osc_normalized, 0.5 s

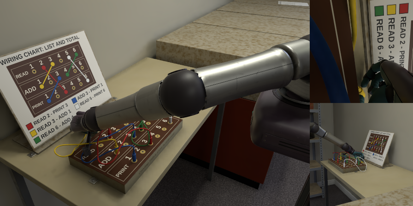R 722 163 4, 22 -63 -74, 94 33 0, 7, tips 18 31 106, 18 63 108, 6 44 74, -10 40 66, -21 39 60. Base. Camera 94 694 612, 44 -73 -52, -85 -52 0

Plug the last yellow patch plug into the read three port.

[-0.005, 0.002, -0.020, 0.000, 0.000, 0.000, 0.98, -0.003, 0.026, 0.004, -0.001, -0.026, 0.004, 0.000, 0.000, 0.000, 0.000, 0.000, 0.000, 0.000, 0.000, 0.000, 0.000, 0.000, 0.000]
